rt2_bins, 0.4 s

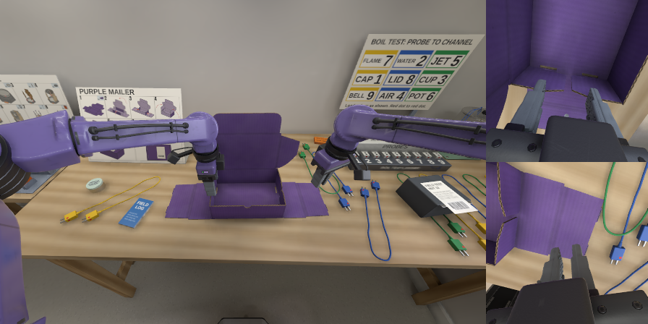R 491 -236 108, 6 6 -100, 44 -90 -3, 16. L 500 99 83, 1 0 -100, -100 -2 -1, 56. Base. Head 0 43. Camera 129 0 522, 73 0 -68, 0 -100 0

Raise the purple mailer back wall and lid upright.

0 134 99 98 120 132 73 243 128 128 128 128 128 128 99 128 128 128 128 128
